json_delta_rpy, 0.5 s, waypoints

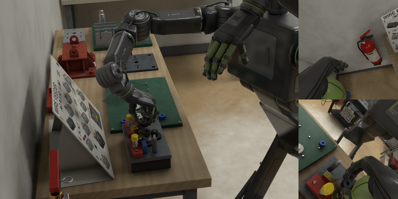R 445 -141 964, 1 2 -100, -99 16 -1, 18, tips 16 31 124, 24 64 125, 6 64 125, -10 42 56, -22 42 51. L 403 212 1278, 0 0 -100, -100 0 0, 96, tips 15 12 123, 21 -106 124, 4 -106 125, -13 -107 122, -28 -104 102. Base. Camera 1109 1028 1766, -45 -76 -47, -85 53 -4

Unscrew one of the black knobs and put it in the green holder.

{"right": {"position": {"x": 1.9, "y": 2.4, "z": 1.4}, "rotation": {"roll": -0.9, "pitch": 0.0, "yaw": 66.3}, "grip": 0.02, "thumb": {"thumb_x": 0.0, "thumb_y": 19.9, "thumb_z": -7.0}, "index": {"index_x": -1.8, "index_y": -10.1, "index_z": -3.1}, "middle": {"middle_x": 0.0, "middle_y": -9.1, "middle_z": -3.1}, "ring": {"ring_x": 0.0, "ring_y": 2.0, "ring_z": -1.0}, "little": {"little_x": 0.7, "little_y": -0.9, "little_z": 0.6}}, "left": {"position": {"x": -0.6, "y": 0.3, "z": 0.1}, "rotation": {"roll": -0.1, "pitch": 0.0, "yaw": 0.0}}}
